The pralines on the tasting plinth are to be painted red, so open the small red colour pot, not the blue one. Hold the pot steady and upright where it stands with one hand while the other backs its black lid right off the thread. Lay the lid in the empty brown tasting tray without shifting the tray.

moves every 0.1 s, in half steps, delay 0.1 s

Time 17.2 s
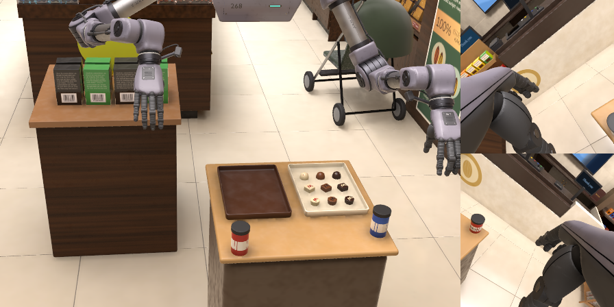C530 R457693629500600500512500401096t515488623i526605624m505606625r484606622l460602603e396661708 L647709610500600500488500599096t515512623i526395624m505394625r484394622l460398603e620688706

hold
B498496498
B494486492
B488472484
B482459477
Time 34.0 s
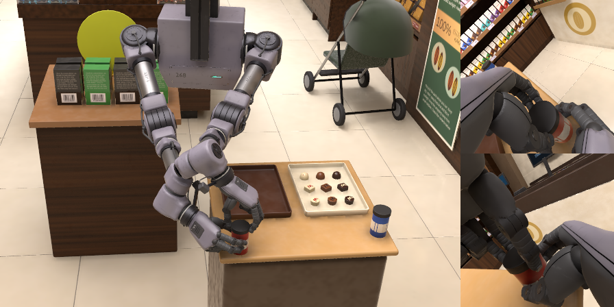C530 R517764586588544517519500402039t515517624i523570625m505570625r488543555l472540550e453726679 L518753588500600500402500518044t515486624i523425625m505429625r488457556l472461551e506716672

hold
L500500500
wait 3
L501500499t502473495i499513498m500512496l500499500
L504502499500504500500t501490499i500505499m500505499
L504502499500508500500t500501500i500499500m500500501l500501500
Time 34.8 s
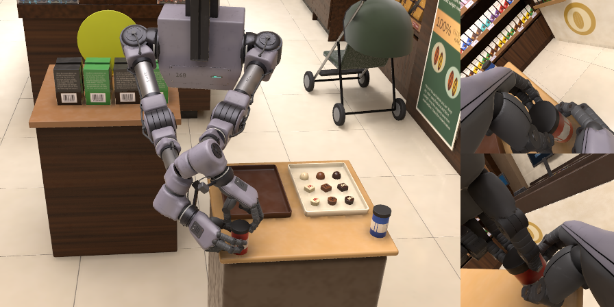C530 R517764586588544517519500402039t515517624i523570625m505570625r488543555l472540550e453726679 L518753588500600500402500518044t515486624i523425625m505428625r488457556l472460551e506716672

L503502500500512500500m500499500l500501500
L500502500500526500500t500499500i500499500
L500502500500544500500t500499500i500498500m500498500
L499502501500568500500t500501500i500497500m500497500
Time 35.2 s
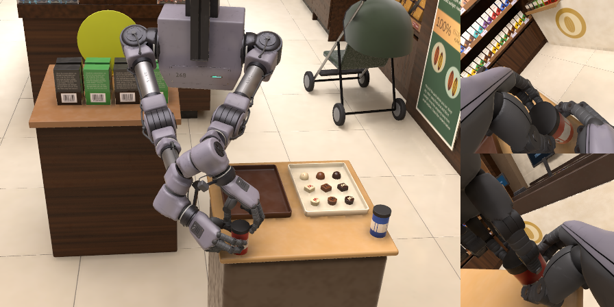C530 R517764586588544517519500402039t515516624i523570625m505570625r488543555l472540550e453726680 L518753587500600500405499530048t516489625i523424625m505428626r488457556l472461551e506721674

L499500501500588500500t500503500i501494500m500492500r500501502l500501502
L499500501500598500500t499505499i501491500m500489499r500502506l500501504
L500498500500600500500t499503500m500490500r500503507l500502505
L500498500500598500500t500501500i500497500r500502506l500501505
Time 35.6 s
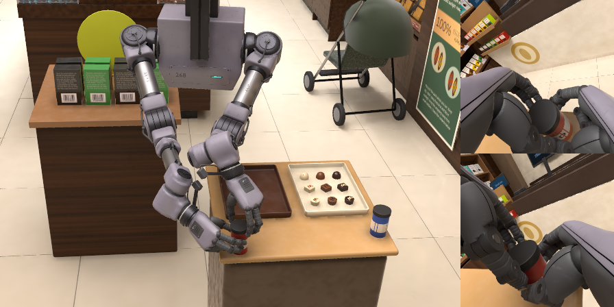C530 R517764586588544517519500402038t515516624i523570625m505570625r488543555l472540550e453726679 L518754588500600501439499579058t515492624i524418625m505420626r488458558l473462553e507735682

L499498499500598500500t500499500m500498500r500501504l500500504
L499498499499596501500t500499500r500500503l500500503
L500498500499598501500
L500500500500600500500l500500501
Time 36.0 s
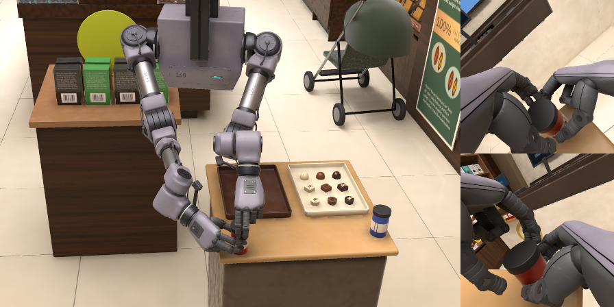C530 R517764586588544517519500402038t515516624i523570625m505570625r488543555l472540550e453726680 L518753587501600500508499600063t515493624i524415625m505414625r489460565l473463558e516740683

L500498500501598501500
Rt502532492 L497498500501598501500
L500498500501596501500
L500498500501590501500
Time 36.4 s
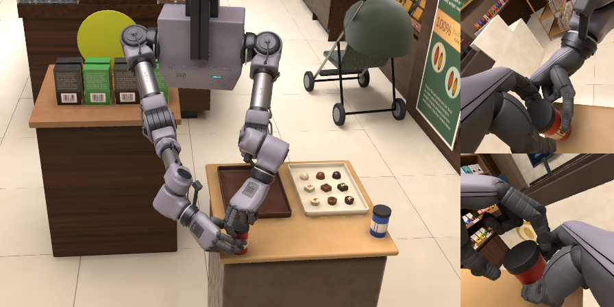C530 R517764586588543517519500402038t515516624i523570625m505570625r488543555l472540550e453726680 L517753587501600499574499568063t515493624i524415625m505414625r489460566l473463559e529734676

L500498500501580501500
L499498501503562500500
L501498501501530501500
L501500501500508500500
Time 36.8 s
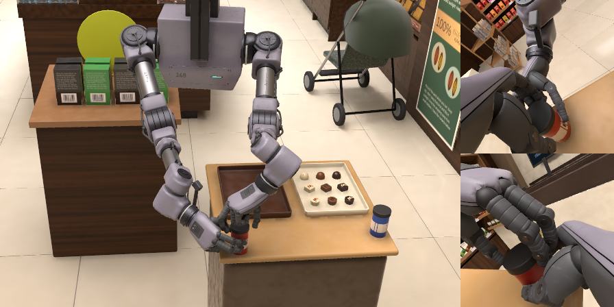C530 R517764586588544517519500402039t515516624i523570625m505570625r488543555l472540550e453726680 L517753587501600500599499515063t515493624i524415625m505414625r489460566l473463559e534716666

hold
L497498500500500500500
L499498499t500496500i500503500m500503500
L500500500500498500500t500493500i499507500m500507500
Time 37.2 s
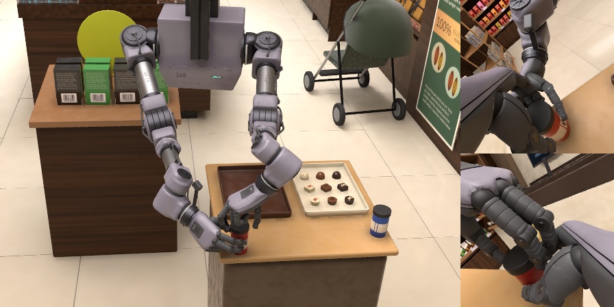C530 R517764586588544517519500402039t514516624i523570625m505570625r488543555l472540550e453726680 L517753588501600500599500511063t515493624i524415625m505414625r489460566l473463559e534715666

L501500501500494500500t500490500i499510500m500510500
L500500500500490500500t500498500i500501500m500501500
L500502500500482500500t500491499i500503500m500504499r500500499l500500499
L501500499500468500500t501480497i499508499m500509498r500500497l500500497
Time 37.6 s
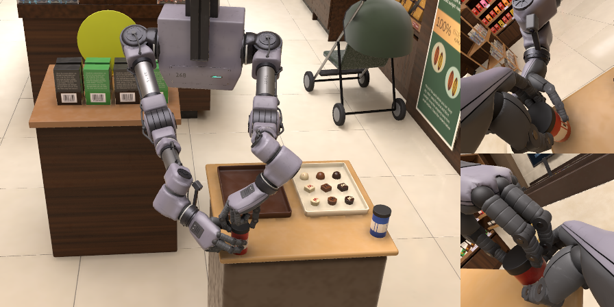C530 R517764586588544517519500402039t514516624i523570625m505570625r488543555l472540550e453726680 L517753588500600500599500515049t515485624i523422625m505420626r489460566l473463559e534717666

L500500500500446500500t502471493i499514498m500514496
L500502500500422500500i499514497m500514496r500500497l500500497
L500500500500408500500t503471492i499519496m500518495r500500497l500500498
L500500500500404500500l500500498
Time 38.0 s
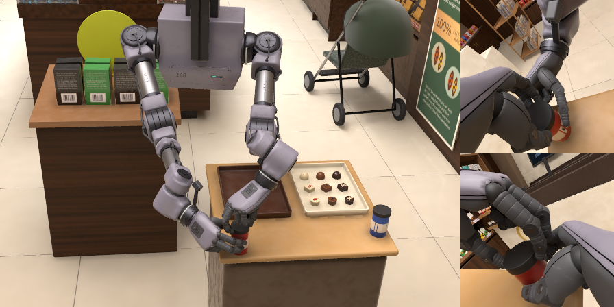C530 R517764586588544517519500402039t514516624i523570625m505570625r488543555l472540550e453726679 L517753587501600500585500552045t515481624i523422625m505421625r489460563l473463556e532730673

L500500500500404500500i499518497r500500497l500500498
L500500500500404500500i499517497m500516496l500499498
L501500499501400499500t502475494i499514498m500514497r500499497l500499498
L501500499501402499500l500499498
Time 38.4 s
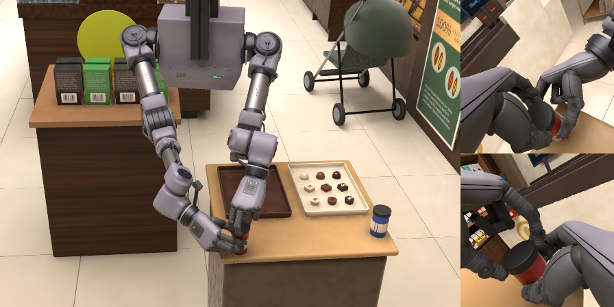C530 R517764586588544518519500402039t514516624i523570625m505570625r488543555l472540550e453726679 L517753588499600500528500596044t515482624i523423625m505422625r489460559l473462554e520740682

L500500500500400497500t502476494r500499498
L501502501500400497500m500513497r500499499l500499499
L501502501501402499500t502478495i499513498m500512497r500499499
L503500500501402499500m500513497r500498499l500499499
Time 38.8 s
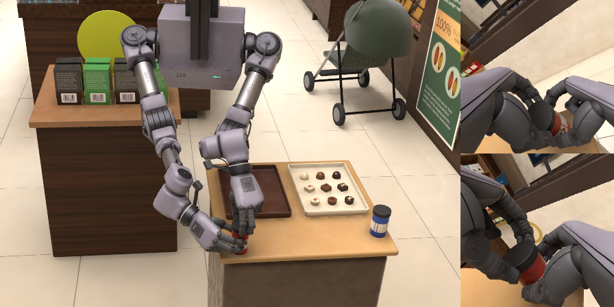C530 R517764586588544518519500402039t514516624i522569625m505570625r488543555l472540550e453726680 L517753587499600500455499589045t515482624i523422625m505422625r488459557l473461552e508737683

L503500500501402499500t502477495
L500500500501406499500t502476494i499514498
L501500501500422500500
L503494503500456500500
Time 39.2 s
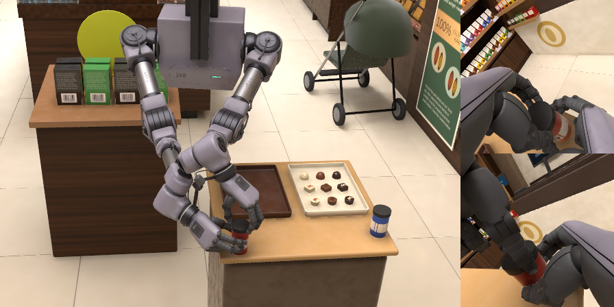C530 R517764586588544517519500402039t514516624i522569625m505570625r488543555l472540550e453726680 L517752587499600501407499538045t516482624i523423625m505422625r488457556l472460551e506722675

L501492501500486500500t501475494
Rt504533491i499486496m500486495
hold
hold
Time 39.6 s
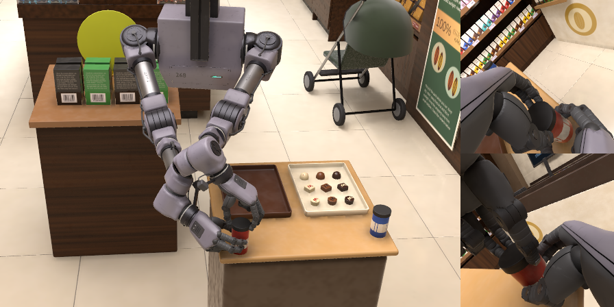C530 R517764586588544517519500402039t514516624i522569625m505569624r488543555l472540550e453726680 L517751588500600500402500518045t516483624i523423625m505423625r488457556l472460551e506714672

L500488500
L500476500500506500500
L506466497501522501500
L516462499503542503500
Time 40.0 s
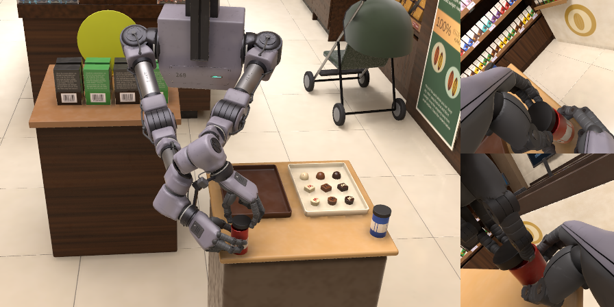C530 R517764586588544517519500402038t515516624i522569625m505570624r488543555l472540550e453726680 L517748587500600500402500519045t515482624i523423625m505422625r488457556l472460551e506714672

L534458504503562509500
L551460510505576514500t501476494i499513498
L563460521502588520500
L571462532496598523500
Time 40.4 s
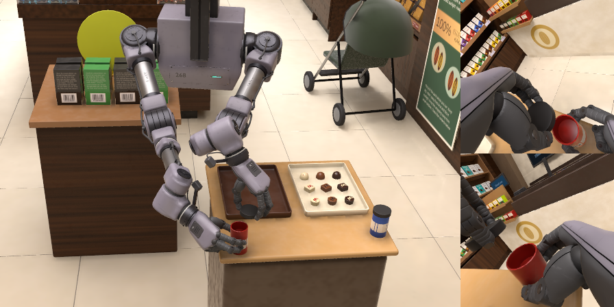C530 R517764586588544517519500402038t515516624i522569625m505570624r488543555l472540550e453726679 L524740588494600504419493558045t515482624i523423625m505422625r488457556l472460551e510724675

L573466546491602520500
L569472556485600516500
L561480566484598512500
L554488578484596507500
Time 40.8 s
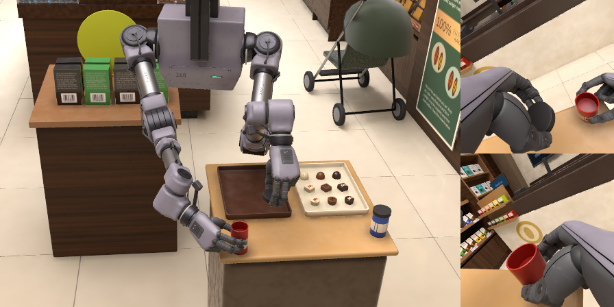C530 R517764586588544517519500402038t515516624i522569625m505570624r488543555l472540550e453726680 L539732598484598506482491598045t514483624i523423625m505422625r488457556l472460551e532737677

L542498595486598502500t503476495i499512498m500512497
L530510609487600498500
L513528619489590497500
L497544626487576495500
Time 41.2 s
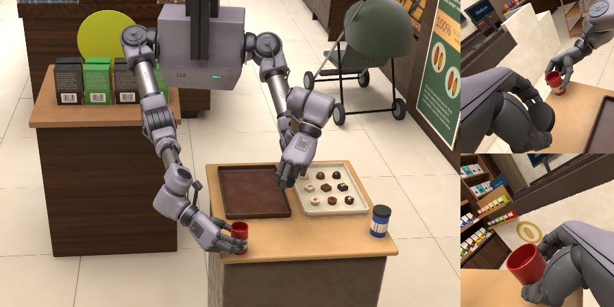C530 R517764586588544517519500402038t515516624i522569625m505570624r488543555l472540550e453726680 L549732617489599505554502584045t514483624i523423625m505422625r488457556l472460551e566744689

L479560624489558494500
L466572619493546493500
L461578602496532496500
L459584591497522497500t504475495
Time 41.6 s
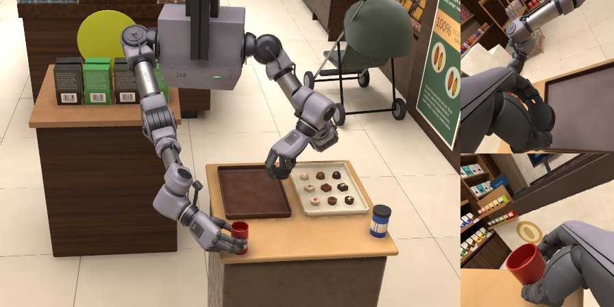C530 R517764586588543517519500402038t515516624i522569625m505570625r488543555l472540550e453726679 L546744644497600500586503550045t514483624i523423625m505422625r488457556l472460551e588748713

L465582568
L472574543503500500500
L482562519503496497500
L489550505503496497500
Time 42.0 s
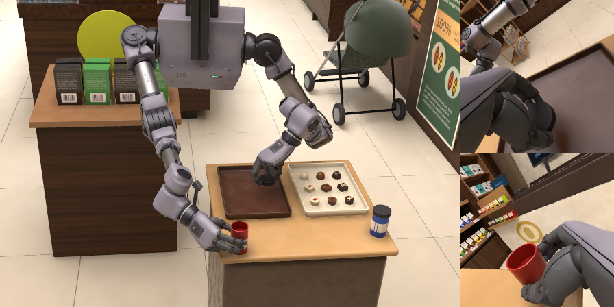C530 R517764586588543517519500402038t515516624i522569625m505570625r488543555l472540550e453726679 L538761659499600499591502542045t515483624i523423625m505422625r488457556l472460551e584758731

L494534500503496497500
L499518499
L501508499
hold
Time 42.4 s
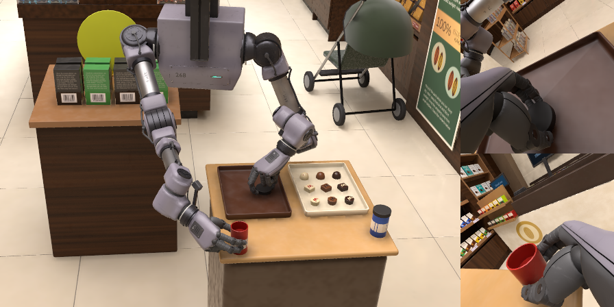C530 R517764586588544517519500402038t515516624i522569625m505570624r488543555l472540550e453726680 L537769660500600500590500544045t515483624i523423625m505422625r488457556l472460551e574764735

hold
hold
Rt501522496i499490498m500490498 L499500499t501484497i499508499m500508498
Rt500505500i500498500m500498500 Lt500496500i500502500m500502500
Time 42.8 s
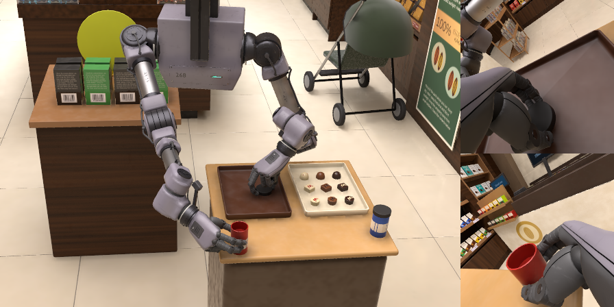C530 R517764586588544517519500402038t515516624i522569625m505570625r488543555l472540550e453726680 L537770660501600500590499544045t515483624i523423625m505422625r488457556l472460551e574764735

Rt500499500i500501500m500500499 L500500500t500501500i500499500m500499500
Rm500500499
Rt500500499m500501500 Li500499500m500499500
Ri500501500m500501500 Lt501500500i500499500m500499500
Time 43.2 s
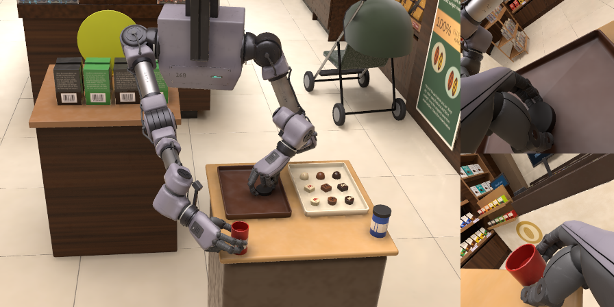C530 R517764586588543517519500402043t515514624i523571625m505571624r488543555l472540550e453726680 L537770660501600500590499544049t515485625i523421626m505421625r488457556l472460551e573764735

Rt501497500i500504500m500504500 Lt500503500i500496500m500496500
Rt501495500i501510500m500509500r500498504l500499503 Lt500508500i501492500m500492500r500502504l500501503
Rt500493500i501512500m500511500r500499505l500499504 Lt500510500i501491500m500490500r500503506l501502505
Rt500493500i501512500m500511501r500499505l500499504 Lt500507500i501495500m500494500r500503507l501502506
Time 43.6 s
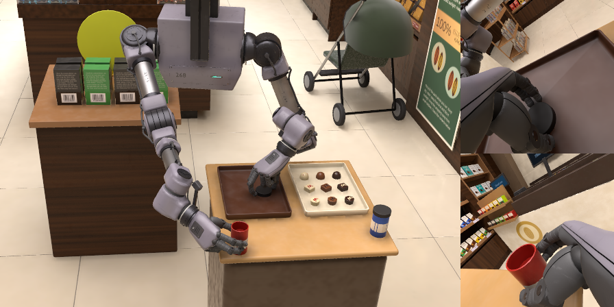C530 R517764586588543517519500402053t515510624i523578625m505578625r488542557l472539552e453726680 L537770660501600500590499544060t515490625i524415626m505415626r488458558l473461552e573764735

Ri501508500m500508500r500499506l500499505 Lm500498500r500501506l500501505
Rt500498500m500505500r500499505l500499504 Lm500501500r500500504l500500504
Rm500502500r500499504l500499504
Rt500501500 Lr500500501
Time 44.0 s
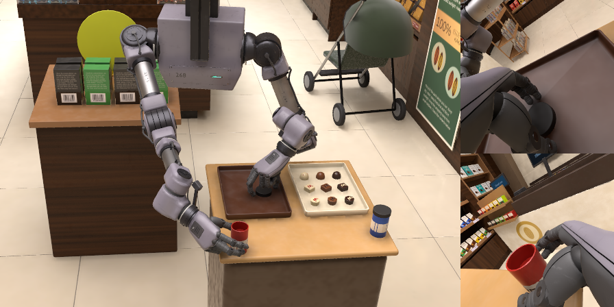C530 R517764586588543517519500402069t515505624i524588625m505588625r489540564l473538558e453726679 L537770660501600500590499544068t515495625i524412626m505411626r489460565l473462559e573764735

R497500500 L500496500r500500501
R489500497 L500484500
R476500495 L500464500
R457494489 L500438500
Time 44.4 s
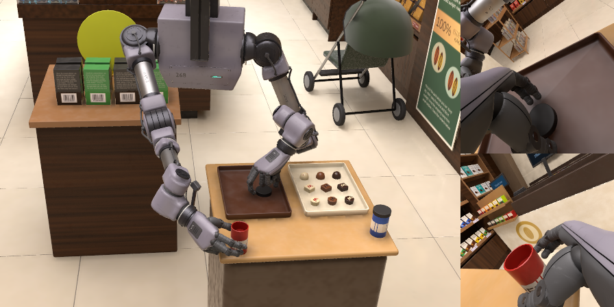C530 R515764586588543517519500402068t515505624i524588625m505588625r489540566l473538559e453726679 L537767660501600500590499544068t515495625i524412626m505411626r489460566l473462559e574764734

R438486487 L501420499
R423472485 L500412497
R423464485 L500416500
R434464488 L499434501
